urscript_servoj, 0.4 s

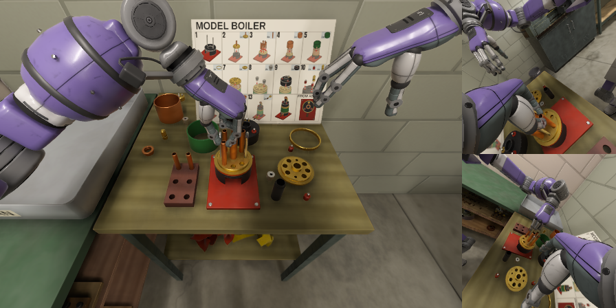R joints 117 64 -61 103 114 -84 -32, 472 -216 223, 0 0 -100, 26 96 0, 96, tips 15 -12 123, 21 106 124, 4 106 125, -13 107 122. L joints 103 31 -57 100 99 -85 -35, 467 14 140, -1 0 -100, 18 98 0, 2, tips 15 -34 124, 16 -57 125, 7 -45 64, -10 -43 56. Torso joints 354. Base. Head 0 48. Camera 186 0 412, 67 0 -74, 0 -100 0
servoj([2.0394, 1.1224, -1.0662, 1.7979, 1.9981, -1.4576, -0.5647]) # right
rq_move(0) # right
set_thumb([0.015, -0.012, 0.123]) # right
set_index([0.021, 0.106, 0.124]) # right
set_middle([0.004, 0.106, 0.125]) # right
set_ring([-0.013, 0.107, 0.122]) # right
servoj([1.7894, 0.5349, -0.9896, 1.7371, 1.7288, -1.4887, -0.6087]) # left
rq_move(251) # left
set_thumb([0.015, -0.034, 0.124]) # left
set_index([0.016, -0.057, 0.125]) # left
set_middle([0.007, -0.045, 0.064]) # left
set_ring([-0.010, -0.043, 0.056]) # left
set_torso([0.354])
set_base([0.000, 0.000, 0.0000])
set_head([-0.0010, 0.8377])

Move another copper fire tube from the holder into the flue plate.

servoj([1.7763, 0.5377, -0.9934, 1.7399, 1.7197, -1.4804, -0.6161]) # left
rq_move(255) # left
set_thumb([0.016, -0.041, 0.122]) # left
set_index([0.017, -0.050, 0.123]) # left
set_middle([0.007, -0.045, 0.063]) # left
